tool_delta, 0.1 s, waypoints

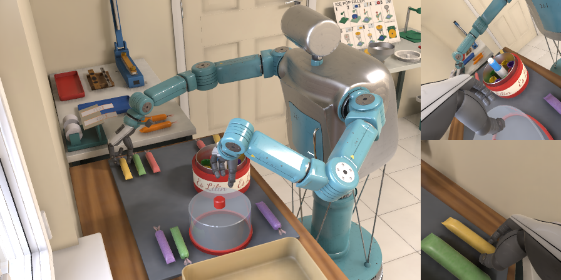R -356 899 1388, 7 98 -16, -93 1 -36, 11, tips 15 28 124, 15 65 126, 6 44 74. L 10 764 1076, 0 100 0, 44 0 -90, 40, tips 15 -19 124, 21 -74 125, 4 -74 125. Base. Camera 928, -2 51 86, 100 4 0

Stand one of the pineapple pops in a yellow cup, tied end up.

R501501497500499499489t501505499i501495499m500500497 L500500500500500499501t500500500i500500500m500500500 B500500500
